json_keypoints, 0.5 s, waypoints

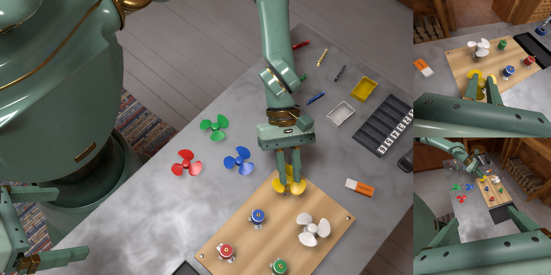R 372 -129 309, 31 68 -67, 95 -21 23, 110. L 538 256 70, 61 -46 -65, -60 -80 -1, 19. Camera 652 -111 935, -32 33 -89, 73 69 -1
{"right": {"points": [334.3, -209.8, 388.7, 309.7, -115.1, 293.7, 433.3, -142.2, 323.5]}, "left": {"points": [464.8, 310.9, 147.7, 526.6, 240.6, 70.0, 550.0, 271.6, 70.4]}}

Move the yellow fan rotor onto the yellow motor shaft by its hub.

{"right": {"points": [334.1, -210.2, 388.4, 309.6, -115.4, 293.4, 433.1, -142.6, 323.3]}, "left": {"points": [465.3, 311.0, 148.5, 522.6, 234.8, 70.8, 555.0, 277.7, 71.2]}}
